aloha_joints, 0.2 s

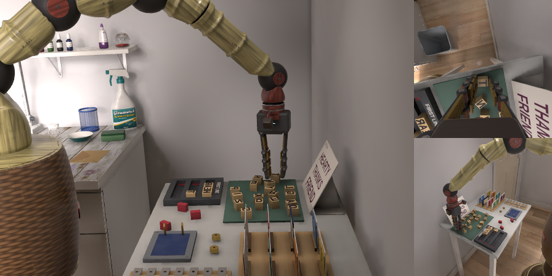R joints -2 52 20 60 0 47 -55, 773 26 41, 0 0 -100, 83 -55 0, 29. Torso joints 238. Base. Camera 178 -1300 550, 27 92 -27, 95 -30 -6
[-0.033, 0.912, 0.357, 1.043, 0.003, 0.817, -0.956, 0.22, 0.238, 0.000, 0.000, 0.000]

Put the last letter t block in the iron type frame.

[-0.033, 0.912, 0.358, 1.043, 0.003, 0.817, -0.956, 0.18, 0.238, 0.000, 0.000, 0.000]
